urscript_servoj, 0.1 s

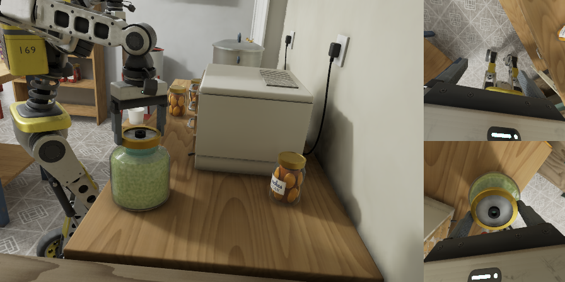R joints 64 141 -80 102 -71 79 -132, 60 -617 165, 0 0 -100, -100 -4 0, 94. L joints 109 47 -77 125 -64 103 -97, 306 152 262, 0 0 -100, 0 -100 0, 110. Torso joints 428. Base. Camera -222 -1238 459, 57 72 -41, 80 -59 8
servoj([1.1088, 2.4691, -1.4031, 1.7805, -1.2433, 1.3794, -2.3052]) # right
rq_move(37) # right
servoj([1.8957, 0.8150, -1.3456, 2.1875, -1.1110, 1.8028, -1.6866]) # left
rq_move(0) # left
set_torso([0.428])
set_base([0.000, 0.000, 0.0000])

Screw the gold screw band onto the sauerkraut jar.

servoj([1.0595, 2.4726, -1.4092, 1.7760, -1.2079, 1.3382, -1.9137]) # right
rq_move(60) # right
servoj([1.8977, 0.8116, -1.3450, 2.1845, -1.1090, 1.8045, -1.6854]) # left
